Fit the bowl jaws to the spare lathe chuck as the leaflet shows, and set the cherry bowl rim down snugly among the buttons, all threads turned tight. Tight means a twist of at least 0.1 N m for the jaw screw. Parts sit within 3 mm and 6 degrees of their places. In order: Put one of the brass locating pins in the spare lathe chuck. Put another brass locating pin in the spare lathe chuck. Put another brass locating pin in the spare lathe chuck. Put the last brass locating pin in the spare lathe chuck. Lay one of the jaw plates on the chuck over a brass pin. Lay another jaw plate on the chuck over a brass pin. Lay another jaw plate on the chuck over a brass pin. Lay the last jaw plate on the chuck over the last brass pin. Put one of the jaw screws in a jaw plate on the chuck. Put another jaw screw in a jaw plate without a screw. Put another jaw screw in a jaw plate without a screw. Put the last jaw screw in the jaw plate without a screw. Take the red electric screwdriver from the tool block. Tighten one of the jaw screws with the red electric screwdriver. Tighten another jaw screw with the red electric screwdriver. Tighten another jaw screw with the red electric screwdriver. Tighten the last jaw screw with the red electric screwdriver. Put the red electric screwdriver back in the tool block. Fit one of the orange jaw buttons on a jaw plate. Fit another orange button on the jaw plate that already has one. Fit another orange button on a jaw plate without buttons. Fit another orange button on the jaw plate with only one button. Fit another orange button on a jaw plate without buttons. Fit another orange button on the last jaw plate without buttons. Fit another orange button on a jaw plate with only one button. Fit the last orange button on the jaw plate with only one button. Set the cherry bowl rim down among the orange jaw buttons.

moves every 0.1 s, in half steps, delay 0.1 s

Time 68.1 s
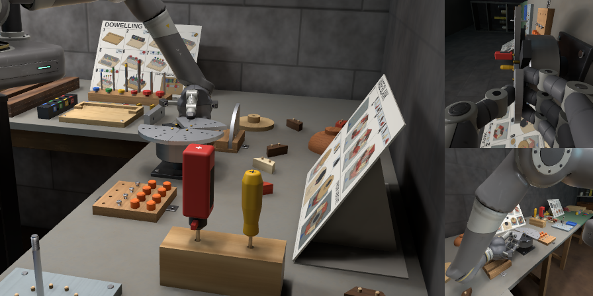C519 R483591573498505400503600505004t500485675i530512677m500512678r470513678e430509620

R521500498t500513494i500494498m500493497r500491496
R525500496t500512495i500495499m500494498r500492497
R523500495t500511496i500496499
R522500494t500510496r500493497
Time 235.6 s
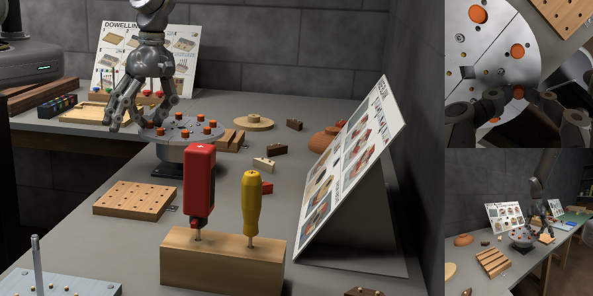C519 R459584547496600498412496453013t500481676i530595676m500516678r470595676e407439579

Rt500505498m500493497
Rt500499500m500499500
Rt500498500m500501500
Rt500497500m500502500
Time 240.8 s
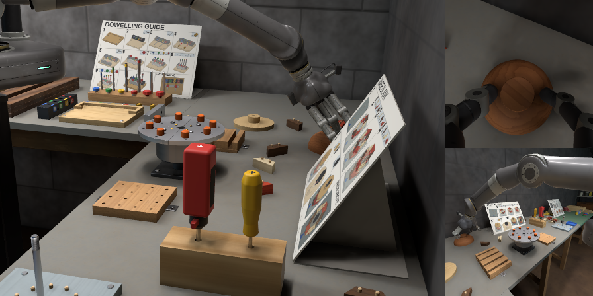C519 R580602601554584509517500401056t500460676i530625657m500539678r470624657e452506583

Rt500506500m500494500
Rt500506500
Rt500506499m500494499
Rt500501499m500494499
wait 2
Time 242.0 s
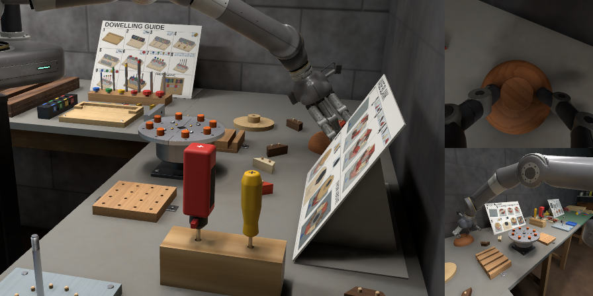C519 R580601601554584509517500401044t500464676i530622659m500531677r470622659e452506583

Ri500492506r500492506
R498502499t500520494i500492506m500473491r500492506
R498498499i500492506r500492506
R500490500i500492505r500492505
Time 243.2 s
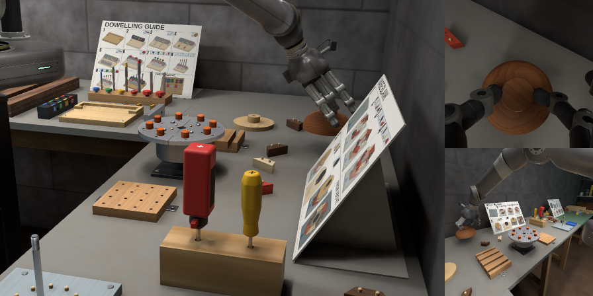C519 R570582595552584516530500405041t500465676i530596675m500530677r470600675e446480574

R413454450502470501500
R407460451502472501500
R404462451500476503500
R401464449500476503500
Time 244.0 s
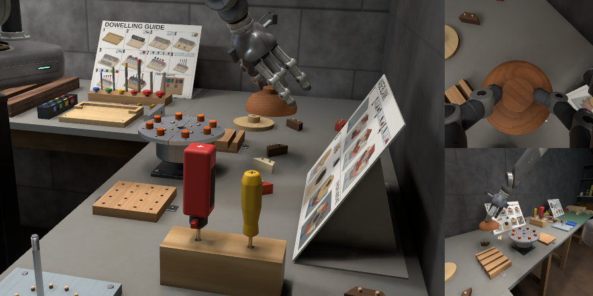C519 R527566573544584533561499421041t500465676i530595676m500530677r470600675e421446538

R396478446500488503500
R397482448500492503500
R397488451503494502500
R399494452
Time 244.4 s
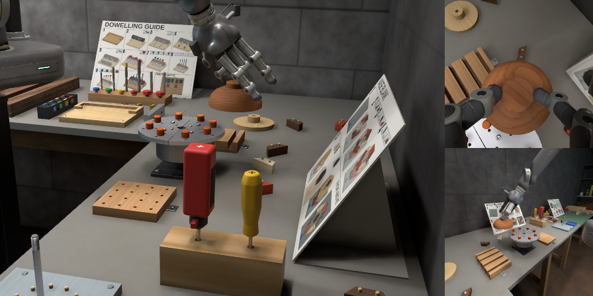C519 R504562562542584536566499425041t500465676i530595676m500530677r470600675e403436529

R401498453500500503500
R405504457500502503500
R414510463500504503500
R436520469502504501500
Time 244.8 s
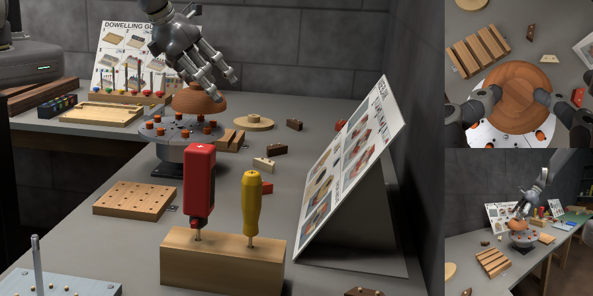C519 R483562552542584535565499424041t500465676i530595676m500530677r470600675e388431528

R460524481502504501500
R481524492
R494516498500500503500
R498510499
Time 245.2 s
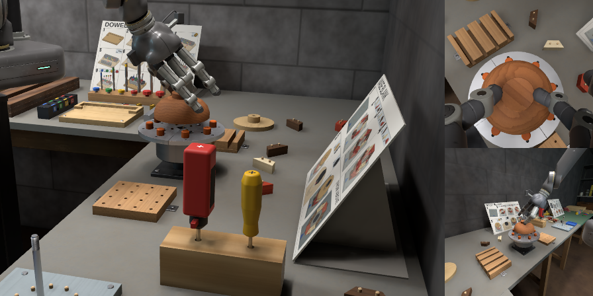C519 R477567550542584535564500423041t500465676i530595676m500530677r470600675e387431525

R498504499
hold
hold
R500500500
hold
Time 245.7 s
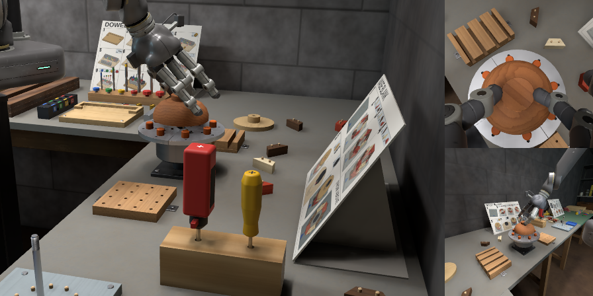C519 R477568549542584535564500423041t500465676i530595676m500530677r470600675e388432524

hold
R501504498
R503510500
R503514500
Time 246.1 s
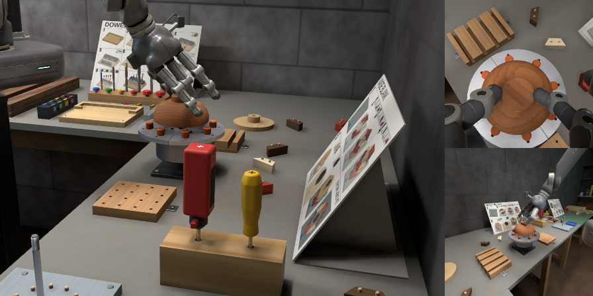C519 R477569549542584535564500423041t500465676i530595676m500530677r470600675e389432523

R500514500
R498514499
R498514499
R500514500
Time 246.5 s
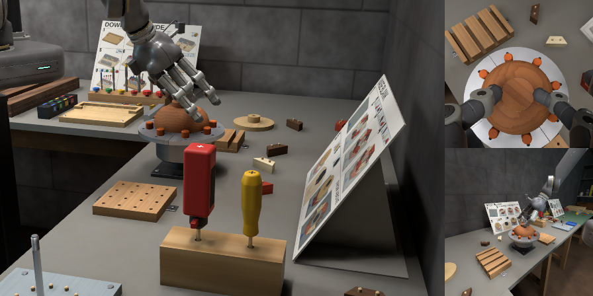C519 R478572549542584535564500423041t500465676i530595676m500530677r470600675e390434520

R500512500
R500506500
hold
hold
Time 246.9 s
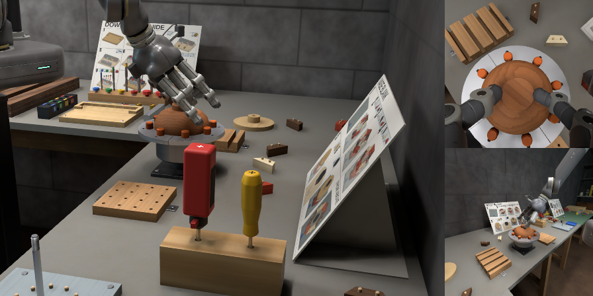C519 R477573549542584534564499423043t500464676i530595676m500530677r470600675e391435517

Rt500510498m500486497
Rt500501500m500499500
Rt500498500m500501500
Rt500497500m500503500
R500504500t500497499m500504500
Rt500493500i500508496m500510501r500507496
Rt500493500i500517491m500513502r500514491
Rt500495500i500517491m500514502r500519487
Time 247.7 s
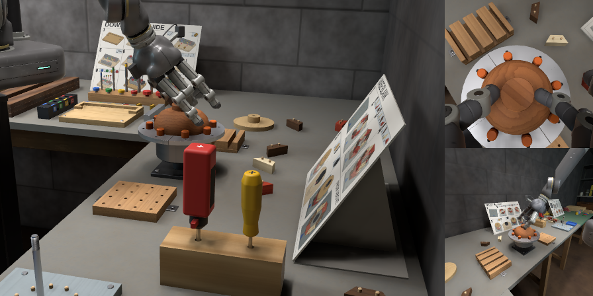C519 R478574549542584534564500423049t500460675i530596675m500533676r470601674e391435517

Ri500516489m500507501r500516488
Rt500499500i500514490m500501500r500511491
R500490500i500511491m500498500r500507494
R500476500
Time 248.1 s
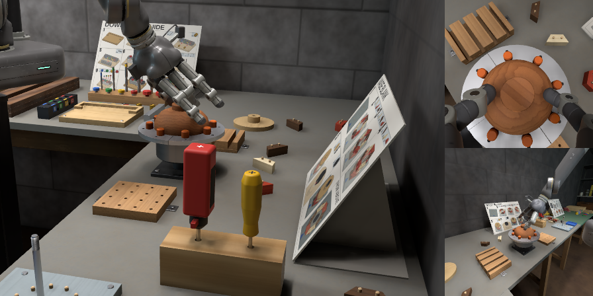C519 R478574549542584535564500423066t500456676i530617663m500545678r470620661e392436517

R498462499i500503497m500498500
R495450497
R485444490r500501499
R475442480
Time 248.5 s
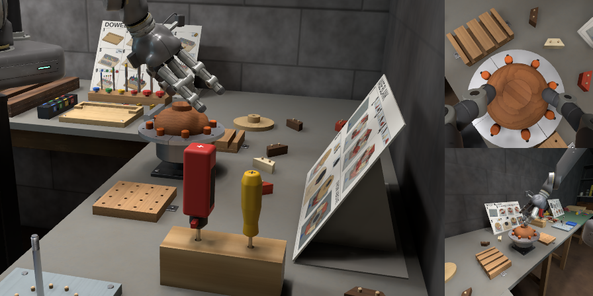C519 R477566549542584534564500423064t500456676i530624657m500543678r470624658e386431526

R467442471
R460444466
R460450466
R467458471
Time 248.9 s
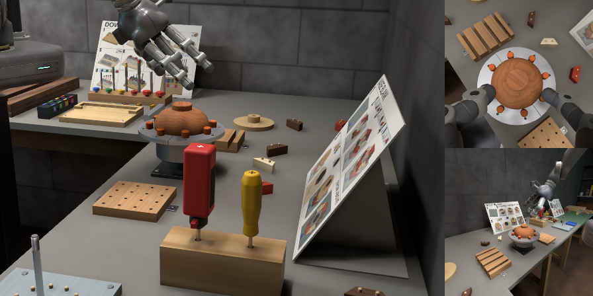C519 R469551542542584534564499423064t500456676i530624657m500542678r470625657e372424544

R478474482
R491490491
hold
hold
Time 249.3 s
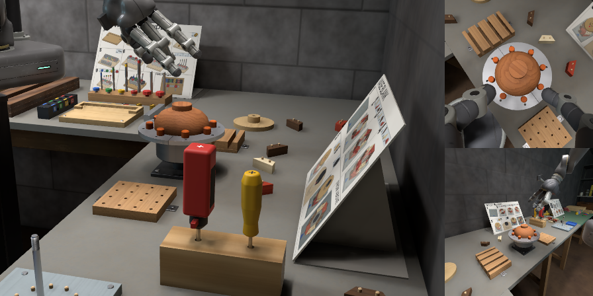C519 R465547539542584534564500423064t500456676i530624657m500542678r470625657e369424549

hold
hold
hold
hold
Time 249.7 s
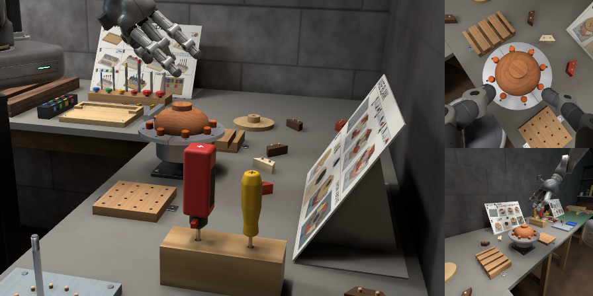C519 R465547539542584535564500423064t500456676i530624657m500542678r470625657e369424548

hold
hold
hold
hold
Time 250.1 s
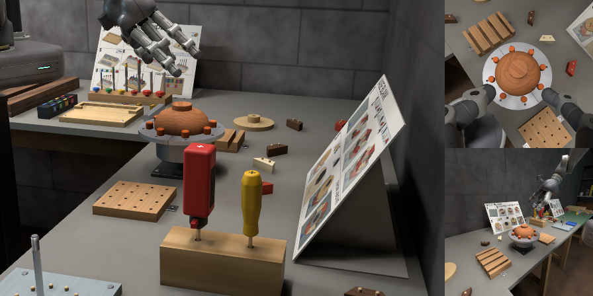C519 R465547539542584535564500423064t500456676i530624657m500542678r470625657e369424548

done
